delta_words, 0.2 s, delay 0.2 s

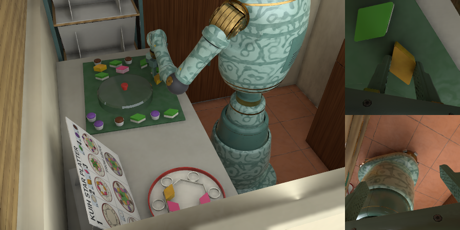R 229 1041 1610, -1 100 -1, 56 1 83, 110. L -71 997 1381, 0 100 0, 79 0 -62, 35. Base. Camera 1034, 0 67 74, 100 0 0

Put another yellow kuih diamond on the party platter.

R right 0 L right 6 up 53 near 37 ccw 7 close 3 B500500500
